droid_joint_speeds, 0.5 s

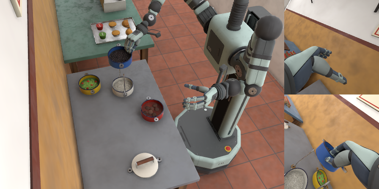R joints 146 45 30 121 3 15 -56, 546 -123 269, 42 28 -86, 72 47 51, 0, tips 14 33 103, 16 45 105, 3 41 103, -10 40 102. L joints 170 11 -55 142 -80 44 16, 457 361 440, 90 -44 1, -43 -88 -21, 81, tips 13 10 103, 18 -89 104, 3 -89 105, -11 -90 102. Torso joints 683. Base. Camera 793 920 1158, -19 -63 -75, -96 28 0

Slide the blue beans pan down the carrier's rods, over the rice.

[-0.01, 0.11, -0.08, 0.04, -0.06, 0.02, -0.13, 1.00, 0.000, 0.000, 0.000, 0.000, 0.000, 0.000, 0.000, 0.000, 0.000, 0.000, 0.000, 0.000, 0.00, 0.00, 0.00, 0.00, 0.00, 0.00, 0.00, 0.00, 0.000, 0.000, 0.000, 0.000, 0.000, 0.000, 0.000, 0.000, 0.000, 0.000, 0.000, 0.000, 0.000, 0.000, 0.000, 0.000]
